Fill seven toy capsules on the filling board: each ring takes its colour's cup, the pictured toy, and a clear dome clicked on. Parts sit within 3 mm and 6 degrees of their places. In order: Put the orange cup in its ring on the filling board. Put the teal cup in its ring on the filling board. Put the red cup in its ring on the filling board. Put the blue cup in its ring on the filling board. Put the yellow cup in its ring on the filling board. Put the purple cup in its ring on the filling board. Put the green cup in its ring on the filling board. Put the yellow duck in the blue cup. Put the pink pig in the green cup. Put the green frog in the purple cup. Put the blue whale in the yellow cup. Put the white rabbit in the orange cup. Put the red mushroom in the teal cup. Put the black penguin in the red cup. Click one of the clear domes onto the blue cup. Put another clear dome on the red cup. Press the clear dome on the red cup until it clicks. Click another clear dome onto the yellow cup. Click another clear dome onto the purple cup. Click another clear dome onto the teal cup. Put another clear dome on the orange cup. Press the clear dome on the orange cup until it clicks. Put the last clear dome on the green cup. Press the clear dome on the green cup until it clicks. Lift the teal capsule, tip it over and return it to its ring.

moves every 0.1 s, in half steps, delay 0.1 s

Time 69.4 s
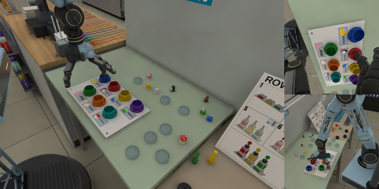C540 R439612412503600501587497549144t500415676i530625657m500583679r470624657e404436383

R542484505497468499500t500509500m500490500
R546486506497466499500t500507500m500490500
R551490507497466499500t500506500m500489500
R553492508497464499500t500506500m500489500
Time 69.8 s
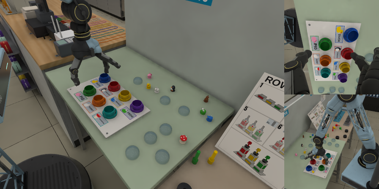C540 R448609413503600500573498569121t500425676i530625657m500570678r470625657e407436380

R553494508497464497500t500507500m500489500
R556496509497466497500t500508500m500489500
R556496509497466499500t500508500m500489500e526510502
R557498509499466498500t500508500m500488500e527510498
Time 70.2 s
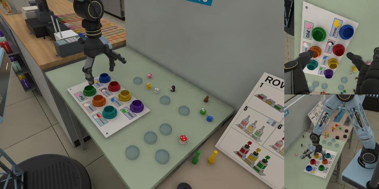C540 R460608415505600499552499586100t500433676i530625657m500556678r470625657e413438380

R555500507499466496500t500509499m500488494e530512495
R557500507499466496500t500509499m500488489e532512494
R557500509499466496500t500509499m500489485e534514493
R557504507499466496500t500509500m500491487e535516491
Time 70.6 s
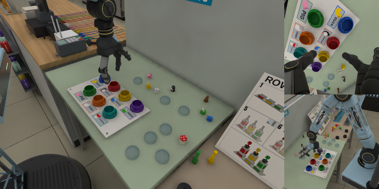C540 R474607417507600499524499597072t500443676i530625657m500538668r470625657e420441378

R557504507499466496500t500510498m500491492e535516491
R557504507501466496500t500511493m500490497e537516490
R557506509501466496500t500511488m500490500e538518488
R557508509501466497500t500511484m500495500e538520488
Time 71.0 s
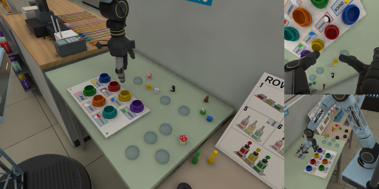C540 R486608419510600501498499600047t500457670i530625657m500527660r470625657e429445376

R555510507499466498500t500510488m500495500e540522487
R555510507501466496500t500509494
R555514507501466496500t500507498m500498500
R555516507501466496500t500506500
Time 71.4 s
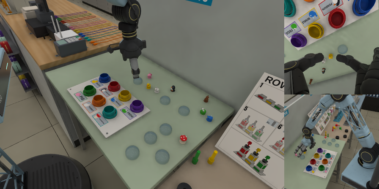C540 R498611421511599503472500596031t500468657i530625657m500522660r470625657e438450373

R552522506501466496500t500505501
R549526507501468497500t500502501m500499500
R539526504501476497500t500502499i500497502m500496498r500498502
R528526503501484497500t500501500i500500501m500500499r500500501
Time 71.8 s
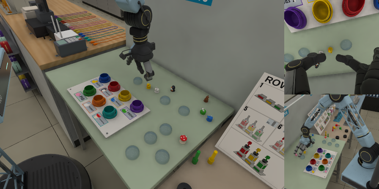C540 R509616422511599506451500587026t500472658i530624657m500521660r470624657e448457370

R513522502
R509518501t500502500i500499501m500498500r500498501
R504512501i500501500m500501501r500500499
R500506500m500499500r500502498
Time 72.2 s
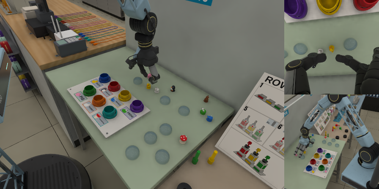C540 R511620423512599507448500585023t500474658i530623658m500520659r470620661e451461370

Rt500502500m500502501
hold
Rr500505496
hold
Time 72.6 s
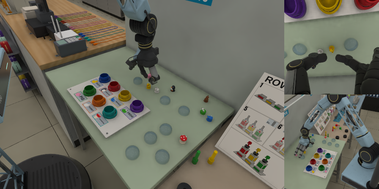C540 R511620423512599507448500586023t500475658i530625657m500522660r470622660e451461370

R500502500t500502500m500498500r500502498
R500518500500498500500t500505500m500495500
R500534500
R502536499500498500500t500504500m500495500
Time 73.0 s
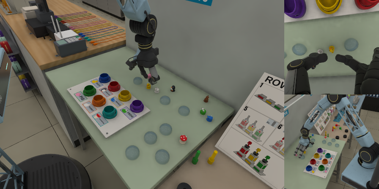C540 R511623423512599507447500585018t500478658i530625657m500519660r470624657e453463372

R500528500t500503500m500495500
R499518498t500503500m500495500
R500510500t500504500m500495500
R500504500t500504500m500495500
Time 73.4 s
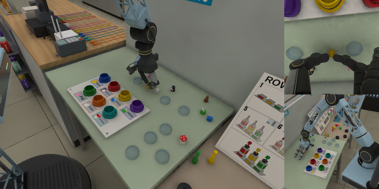C540 R511629423512599507447500585007t500482658i530625657m500513660r470624657e455465373

Rt500504500m500495500
Rt500500499i500499501m500498499
Rt500502498i500495505m500495497r500495504
Ri500493506m500495496r500493506
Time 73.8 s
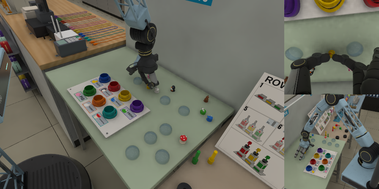C540 R511629423512599507447500585005t500483658i530624658m500511661r470623658e455465373

Rt500504498i500493506m500494497r500492506
Rt500505498i500494505m500493497r500492506
Ri500493505m500492496r500492506
Rt500505497i500494505r500492505
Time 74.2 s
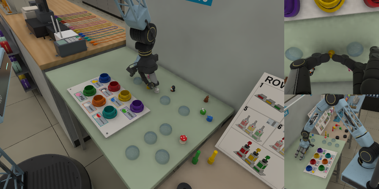C540 R511629423512599507447500585005t500483658i530615665m500511661r470613666e455465373

Rt500506497i500494504m500491495r500492505
Ri500493504m500490495r500492505
Rr500492505
R500498500i500493504r500492505
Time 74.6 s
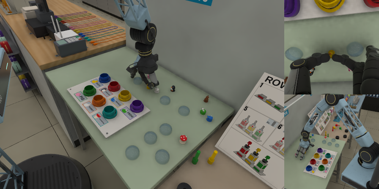C540 R511629423512599507447500585005t500483658i530607670m500511661r470604672e455465373

R500490500i500492504r500493503
R498480501
R490466501i500494503m500490494r500497501
R480454504i500495502r500498501
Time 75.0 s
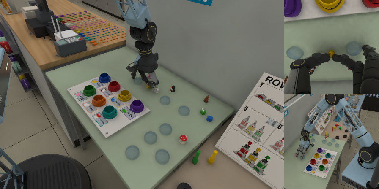C540 R510625423512599507447500585005t500483658i530599674m500511661r470596675e453463372

R459450511500502500500
R438454516500504500500
R422462519500504500500
R414470520500504500500
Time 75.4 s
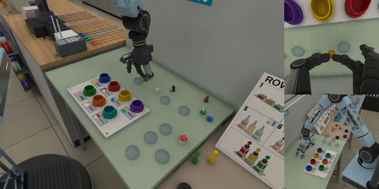C540 R501616425513599507449500586005t500483658i530595676m500511661r470595676e442453373

R408480521501504502500
R407486524499504503500
R406492522498504501500
R406498522500504500500
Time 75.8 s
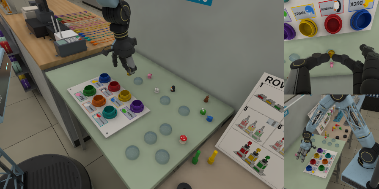C540 R481612430513599507451500587005t500483658i530595676m500511661r470595676e429446378

R406504522501504502500
R410508521499504503500
R422512519
R438516516500502500500
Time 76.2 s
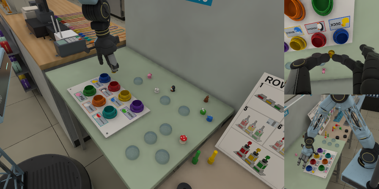C540 R459613435513599506454500589005t500483658i530595676m500511661r470595676e418443386

R457518510
R472518505
R489512504
R496508501
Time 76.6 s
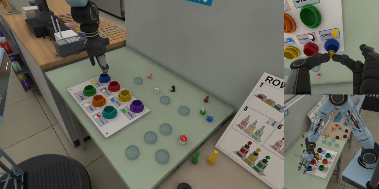C540 R452617436513599506455500589005t500483658i530595676m500511661r470595676e415444391

hold
R500502500
hold
hold
R500516500
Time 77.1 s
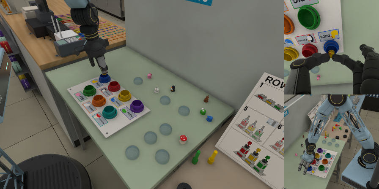C540 R452617437513599506455500589005t500483658i530595676m500511661r470595676e415444392

R500530500
R500534500
R500526500
R500518500
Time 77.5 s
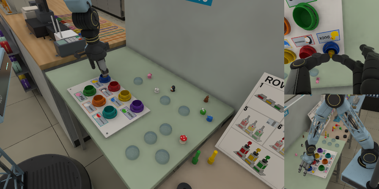C540 R452623437512599506455500589005t500483658i530595676m500511661r470595676e418448397

R500512500
R499506498
R499502498
R500502500
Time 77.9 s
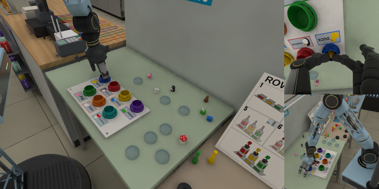C540 R452625437513599506455500589005t500483658i530595676m500511661r470595676e418449399

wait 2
Rt500503499m500495497
Rt500500499m500499500
Rt500499500m500501500
hold
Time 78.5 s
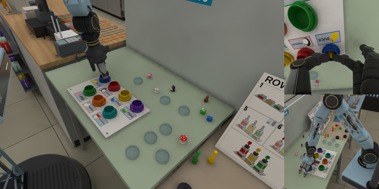C540 R452625437513599506455500589005t500482658i530595676m500511661r470595676e418449399

R500500500t500498500m500502500
hold
Rt500497500m500503500
hold
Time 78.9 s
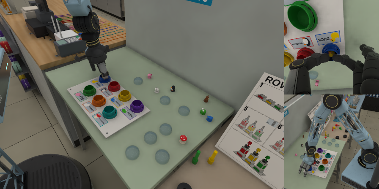C540 R452625437513599506455500589009t500481658i530595676m500513660r470595676e418449399

R500498500m500503501
R500492500t500498501
R500480500t500499501i500502499r500502499
R500466500t500501501i500510495m500501500r500510495
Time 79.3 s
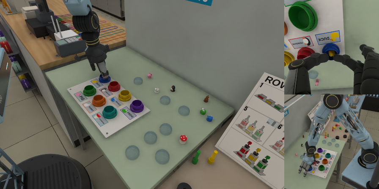C540 R452622437513599506454500589013t500479658i530596675m500515661r470596676e417448397

R501464497t500503500i500516491m500500499r500517491
R500474500i500517490r500517490
R500486500i500515490r500516489
R500494500i500512492r500513490
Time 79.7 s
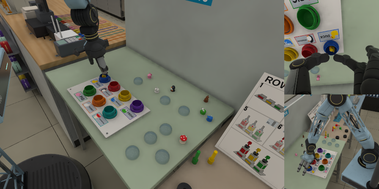C540 R452617437513599506454500589010t500482658i530614665m500515660r470614666e415444392

R500498500i500509493r500510492
Ri500507495r500506495
hold
hold
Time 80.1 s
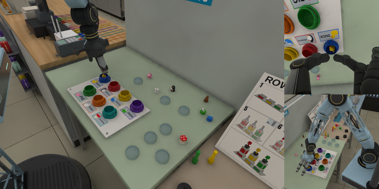C540 R452617437513599506455500589010t500482658i530624658m500515660r470624658e415444392

R511488501t500497500m500504500r500501499
R525476505499498503500t500494500m500507500
R551472509497496505500t500490500m500510500
R573478512497496505500m500508500
